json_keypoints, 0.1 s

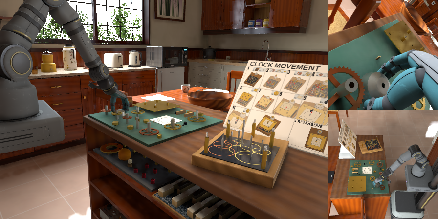R 471 130 23, 0 0 -100, 98 21 0, 43, tips 13 10 105, 20 66 105, 6 66 105. Base. Camera 5 -846 323, 57 78 -26, 81 -59 1
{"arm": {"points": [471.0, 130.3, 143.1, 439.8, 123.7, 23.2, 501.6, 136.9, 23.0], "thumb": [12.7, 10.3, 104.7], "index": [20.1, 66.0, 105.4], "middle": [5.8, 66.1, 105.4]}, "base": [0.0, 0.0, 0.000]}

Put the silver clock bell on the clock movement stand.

{"arm": {"points": [470.9, 131.1, 151.7, 446.7, 126.0, 31.8, 494.2, 136.1, 31.6], "thumb": [14.9, 44.1, 95.5], "index": [18.2, 49.6, 101.5], "middle": [5.2, 47.9, 100.2]}}
